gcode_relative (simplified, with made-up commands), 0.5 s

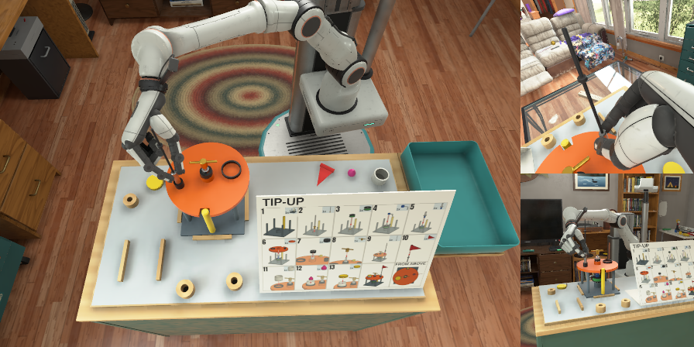R 496 -623 216, 60 36 -71, 50 -87 -1, 0, tips 21 52 176, 23 81 177, 9 64 89, -14 61 79, -31 59 72. Camera 920 -484 892, -48 9 -87, 20 98 -1

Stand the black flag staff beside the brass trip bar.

G91 G1 X-0.1 Y0.0 Z-2.8
